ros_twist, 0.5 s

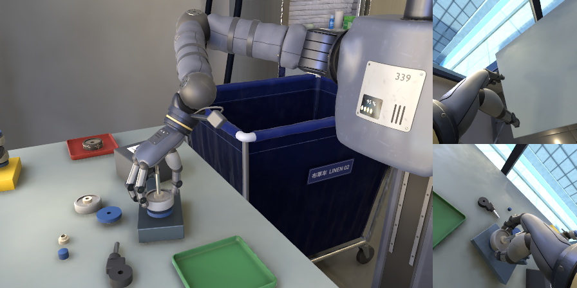R 525 -191 79, 0 0 -100, 100 1 0, 53, tips 15 13 125, 24 80 125, 6 80 125, -10 43 56, -22 42 51. L 466 362 229, 0 0 -100, -100 0 0, 96, tips 15 12 123, 21 -106 124, 4 -106 125, -13 -107 122, -28 -104 102. Base. Camera 764 430 465, -48 -79 -39, -85 52 -1

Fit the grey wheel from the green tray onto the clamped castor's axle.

right_twist: {linear: {x: -0.001, y: -0.006, z: -0.001}, angular: {x: 0.00, y: 0.00, z: 0.00}}
right_gripper: {position: 0.038}
right_thumb: {thumb_x: 0.000, thumb_y: 0.000, thumb_z: 0.000}
right_index: {index_x: 0.000, index_y: 0.000, index_z: 0.000}
right_middle: {middle_x: 0.000, middle_y: 0.000, middle_z: 0.000}
right_ring: {ring_x: 0.000, ring_y: 0.000, ring_z: 0.000}
right_little: {little_x: 0.000, little_y: 0.000, little_z: 0.000}
left_twist: {linear: {x: 0.000, y: 0.000, z: 0.000}, angular: {x: 0.00, y: 0.00, z: 0.00}}
left_gripper: {position: 0.096}
left_thumb: {thumb_x: 0.000, thumb_y: 0.000, thumb_z: 0.000}
left_index: {index_x: 0.000, index_y: 0.000, index_z: 0.000}
left_middle: {middle_x: 0.000, middle_y: 0.000, middle_z: 0.000}
left_ring: {ring_x: 0.000, ring_y: 0.000, ring_z: 0.000}
left_little: {little_x: 0.000, little_y: 0.000, little_z: 0.000}
cmd_vel: {linear: {x: 0.000, y: 0.000}, angular: {z: 0.000}}
